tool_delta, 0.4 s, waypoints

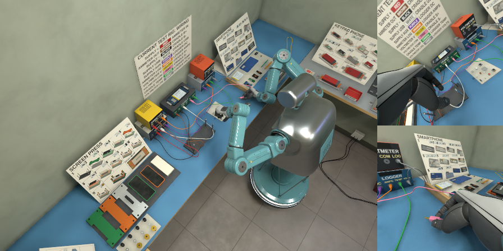R 381 1447 1145, -63 77 8, 12 0 99, 0, tips 16 36 124, 16 56 126, 7 44 65. L 184 1250 833, 2 100 3, 81 0 -59, 11, tips 15 -28 125, 15 -66 125, 6 -43 74. Base. Camera 1474, -1 85 53, 100 1 0

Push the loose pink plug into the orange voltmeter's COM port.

R528509474502500498500t501513496i502488496m500500497 L500499500500500499499t499500499i500501500m500500500 B500500500
